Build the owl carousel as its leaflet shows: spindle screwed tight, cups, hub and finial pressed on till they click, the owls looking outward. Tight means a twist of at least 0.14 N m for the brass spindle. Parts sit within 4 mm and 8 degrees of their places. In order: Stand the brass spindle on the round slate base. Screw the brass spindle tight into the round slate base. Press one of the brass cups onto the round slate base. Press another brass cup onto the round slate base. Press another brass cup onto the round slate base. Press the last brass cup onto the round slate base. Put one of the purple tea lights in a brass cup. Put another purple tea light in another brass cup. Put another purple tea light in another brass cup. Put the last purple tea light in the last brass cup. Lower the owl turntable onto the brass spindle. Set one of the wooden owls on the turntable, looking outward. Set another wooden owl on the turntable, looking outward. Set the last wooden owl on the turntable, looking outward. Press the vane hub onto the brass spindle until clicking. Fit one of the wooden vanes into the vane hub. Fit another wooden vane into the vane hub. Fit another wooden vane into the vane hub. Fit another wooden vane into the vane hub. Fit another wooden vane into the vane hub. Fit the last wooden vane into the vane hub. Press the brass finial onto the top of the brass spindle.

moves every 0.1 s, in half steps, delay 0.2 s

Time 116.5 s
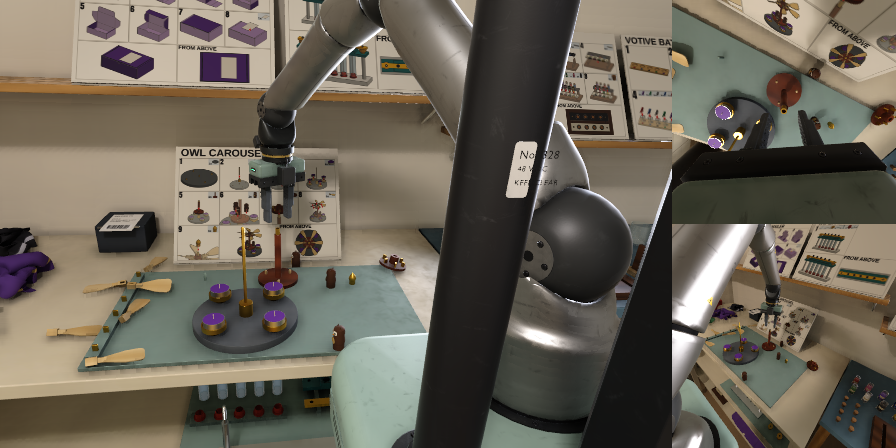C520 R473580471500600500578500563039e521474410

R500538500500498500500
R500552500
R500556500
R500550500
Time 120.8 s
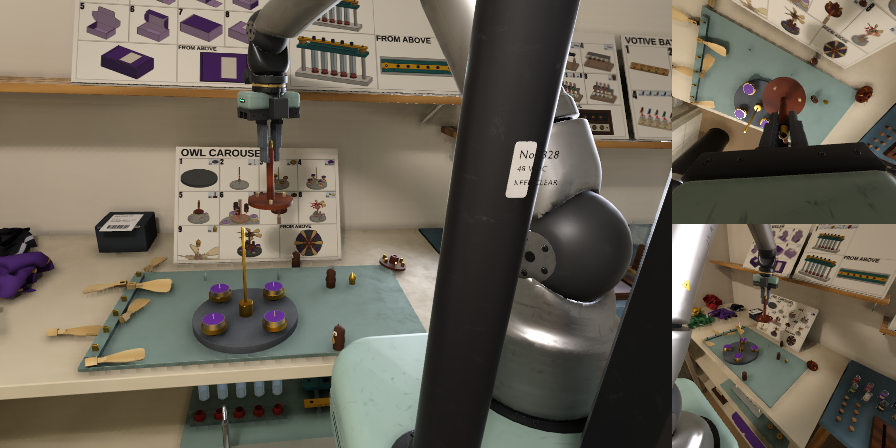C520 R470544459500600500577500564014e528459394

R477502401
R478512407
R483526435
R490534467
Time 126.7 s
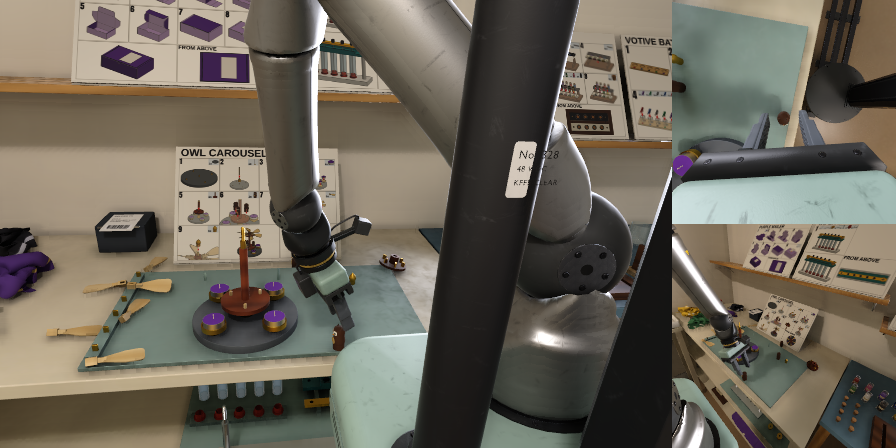C520 R509602410534593516542501409041e495467360

R498528505
R500540504
R499546503
R498542501
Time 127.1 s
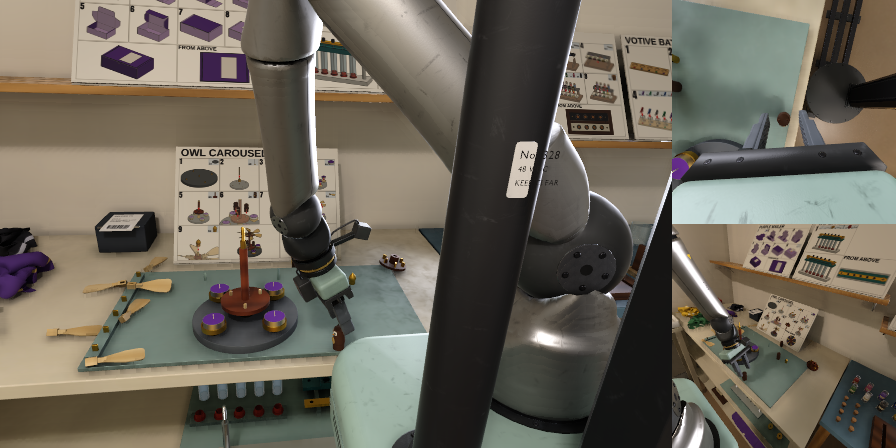C520 R509605411534593516542500409041e493470361

R500532500
R502516499
hold
R499500498
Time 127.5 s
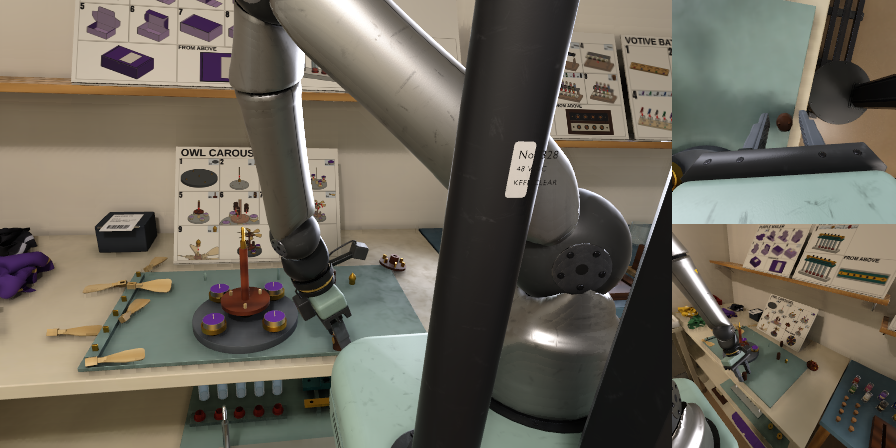C520 R509614411534593516542500409041e487477365

hold
R500500500500500500474
hold
hold
hold
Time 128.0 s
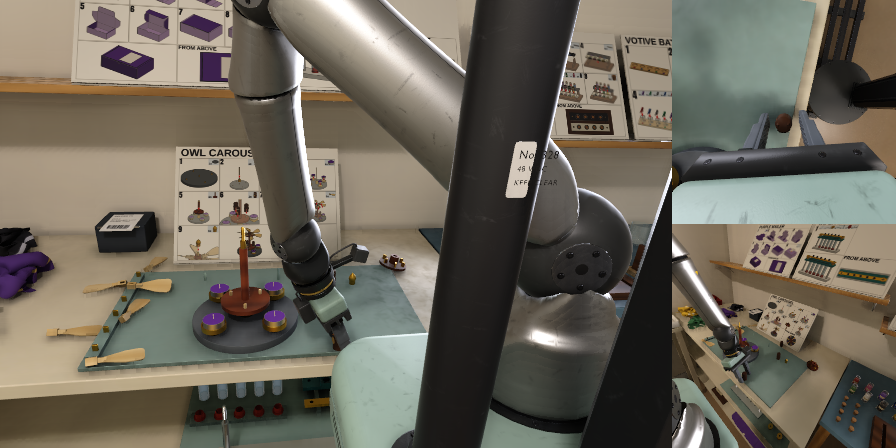C520 R509615411534593516542500409040e487477366

hold
hold
R498476501
R500454500
R502466499
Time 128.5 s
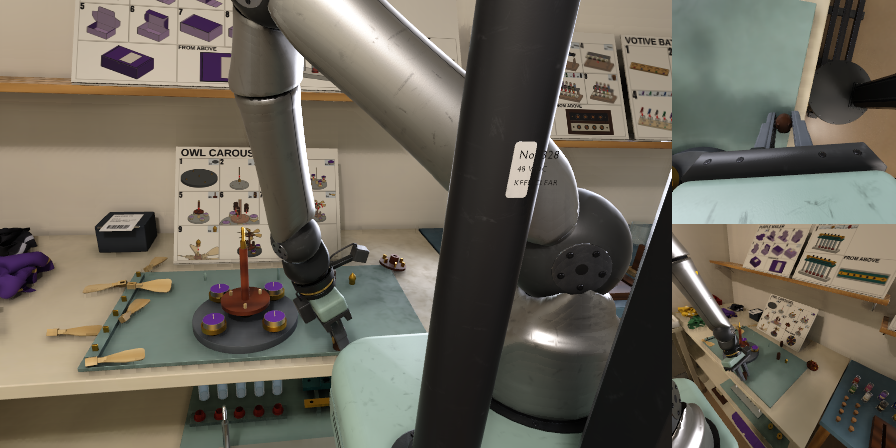C520 R509614411534593516542500409021e487477366

R500490500
hold
hold
R481492506500488500500
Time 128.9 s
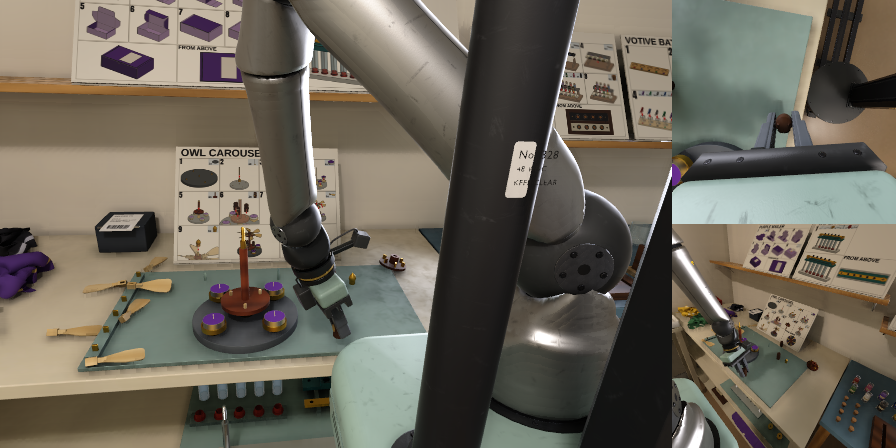C520 R509608411534593516542500409021e491472363

R459484511500474500500
R439476515500452500500
R422472520500432500500
R416470523500424500500
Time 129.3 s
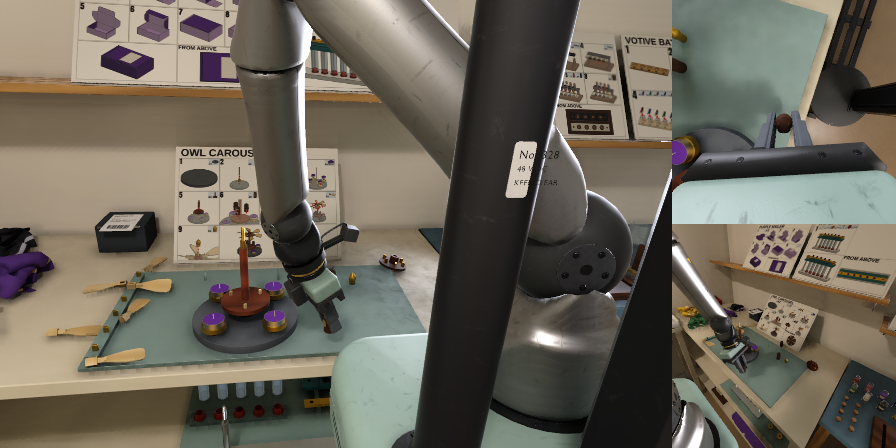C520 R503606413531593521554500416021e491471361

R420472521500422500500
R419472519500420500500
R416472518500420500500
R413474520500424500500
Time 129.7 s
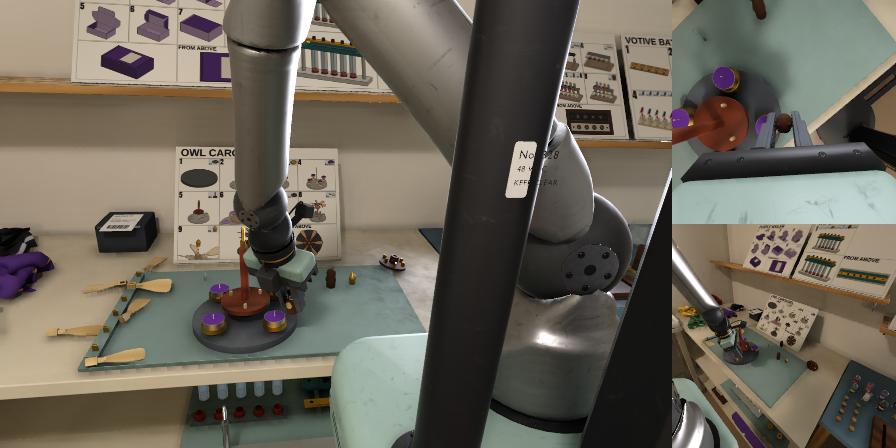C520 R485599418515593534592500460021e495467356

R416480518500432500500
R438496513500454500500
R468514507500478500500
R486516502
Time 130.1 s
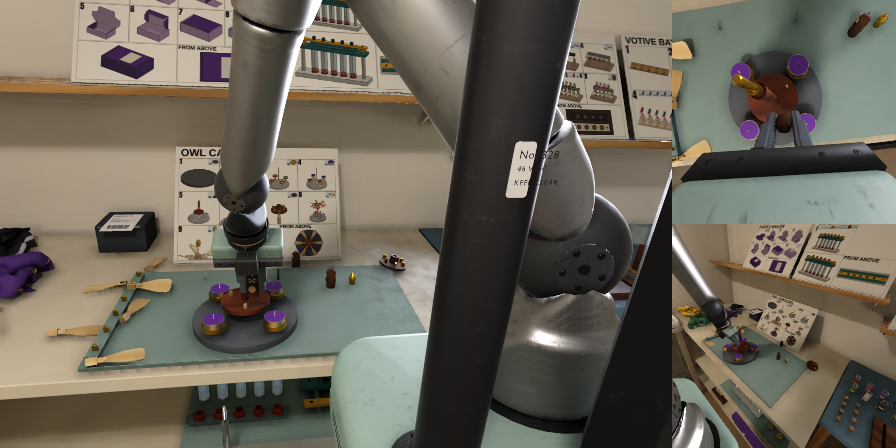C520 R466594422496593537599499514021e500464361

hold
R502500499498500501500
hold
hold
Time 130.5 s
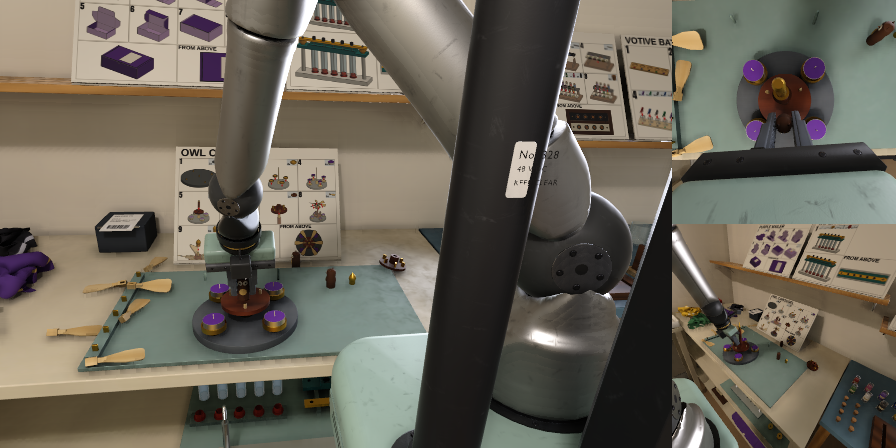C520 R464597422493593537598499520021e498466363

R500508500500496500500
R502514499500494500500
R502518499500496500500
R500516500
